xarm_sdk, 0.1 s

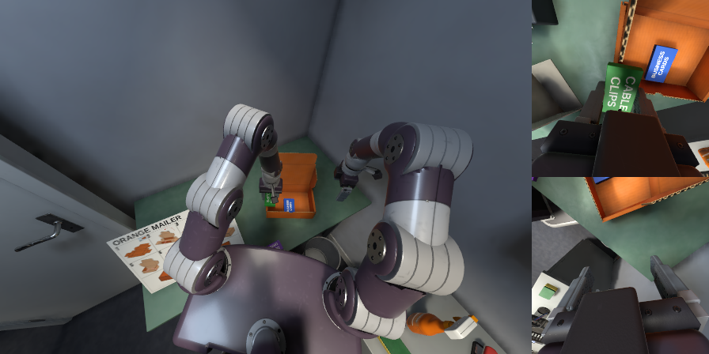R 458 -206 1035, -1 0 -100, 100 3 -1, 94. L 413 75 939, 0 1 -100, 16 -99 -1, 48. Base. Head 12 54. Camera 14 14 1660, 57 12 -81, 20 -98 0
right.set_servo_cartesian([457.8, -206.1, 1034.6, -179.3, 0.2, 91.7])
right.set_gripper_position(846)
left.set_servo_cartesian([412.7, 75.4, 938.5, -179.7, -0.3, 9.1])
left.set_gripper_position(438)
base.move(0.0, 0.0, 0.0)
head.move(11.6, 54.4)

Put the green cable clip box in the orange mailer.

right.set_servo_cartesian([457.9, -206.1, 1034.5, -179.3, 0.3, 91.7])
right.set_gripper_position(850)
left.set_servo_cartesian([432.3, 49.1, 905.6, -180.1, -0.7, 9.6])
left.set_gripper_position(383)
